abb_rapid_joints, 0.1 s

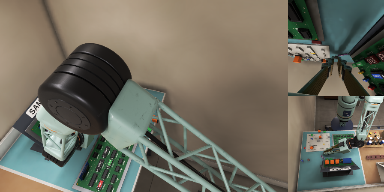R joints 3 50 108 -85 59 -19, 803 -332 51, 9 -86 -51, 99 4 11, 15. Torso joints 28. Camera 388 162 907, 20 -60 -77, -95 -31 -1
MoveAbsJ [3.3,49.7,108.0,-85.5,58.5,-19.0], vmax, fine, tool0;
g_MoveTo 15.2;
Set_torso [27.6];

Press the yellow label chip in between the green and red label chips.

MoveAbsJ [2.7,48.8,107.6,-83.1,57.7,-5.0], vmax, fine, tool0;
g_MoveTo 13.1;
